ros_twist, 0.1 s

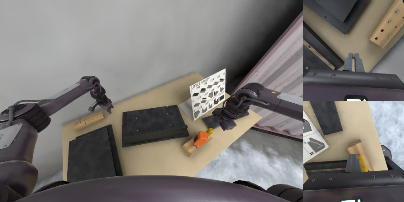R 403 -381 935, 0 -1 -100, -98 -17 0, 0. L 560 319 859, 0 0 -100, 55 83 0, 6. Base. Head 0 50. Camera 133 -1 1501, 64 0 -77, 0 -100 0

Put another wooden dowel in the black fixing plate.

right_twist: {linear: {x: 0.000, y: -0.003, z: -0.001}, angular: {x: 0.00, y: 0.00, z: 0.00}}
right_gripper: {position: 0.000}
left_twist: {linear: {x: 0.053, y: -0.222, z: -0.009}, angular: {x: 0.03, y: 0.00, z: -0.57}}
left_gripper: {position: 0.000}
cmd_vel: {linear: {x: 0.000, y: 0.000}, angular: {z: 0.00}}
head: {pan: 0.00, tilt: 0.00}
